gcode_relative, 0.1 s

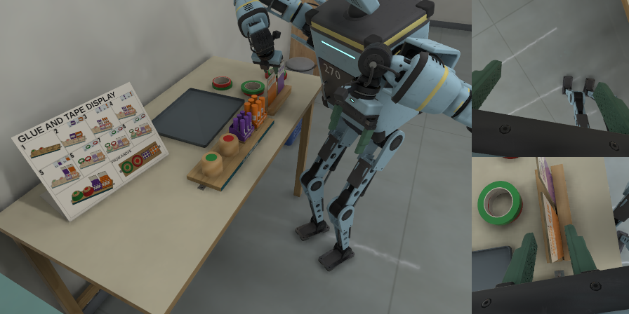R 253 -252 197, -45 -37 -81, -63 77 0, 34. L 395 341 286, 20 1 -98, -12 -99 -3, 110. Base. Camera 979 865 833, -34 -69 -64, -89 46 -3

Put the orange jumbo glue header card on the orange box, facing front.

T1 G91 G1 X0.4 Y1.0 Z0.0 A0.1 B0.2 C-1.0 S34.4
